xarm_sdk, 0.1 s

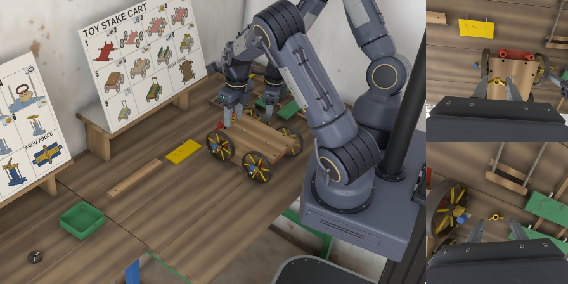R 399 -216 850, 0 0 -100, 26 -97 0, 56. L 439 0 950, 0 0 -100, -20 -98 0, 39. Base. Camera -66 1248 1967, 32 -70 -64, -89 -45 6
right.set_servo_cartesian([398.9, -215.6, 849.7, -180.0, 0.1, 15.1])
right.set_gripper_position(432)
left.set_servo_cartesian([439.2, 0.2, 949.8, -179.8, 0.1, -11.8])
left.set_gripper_position(300)
base.move(0.0, 0.0, 0.0)

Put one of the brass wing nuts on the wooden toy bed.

left.set_servo_cartesian([423.0, -30.6, 933.4, -179.8, -0.1, -12.4])
left.set_gripper_position(3)
base.move(0.0, -0.1, 0.0)
